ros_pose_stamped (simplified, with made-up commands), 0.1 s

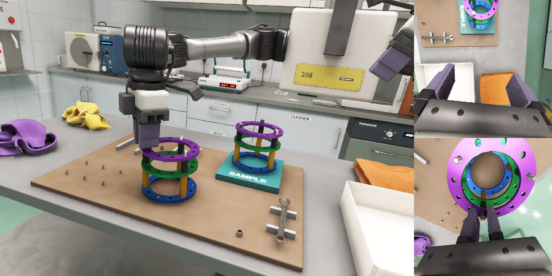R 636 -351 129, 0 0 -100, 61 79 0, 17. L 435 64 295, -7 -45 -89, -98 19 -1, 94. Camera 1055 -87 317, -89 -29 -34, -34 94 8
right_pose: {position: {x: 0.6357, y: -0.3513, z: 0.1287}, orientation: {x: 0.321, y: 0.947, z: -0.001, w: 0.001}}
right_gripper: {position: 0.0173}
left_pose: {position: {x: 0.4349, y: 0.0644, z: 0.2954}, orientation: {x: 0.619, y: -0.750, z: 0.153, w: 0.174}}
left_gripper: {position: 0.0940}

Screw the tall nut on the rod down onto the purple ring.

right_pose: {position: {x: 0.6357, y: -0.3513, z: 0.1287}, orientation: {x: 0.091, y: 0.996, z: -0.001, w: 0.001}}
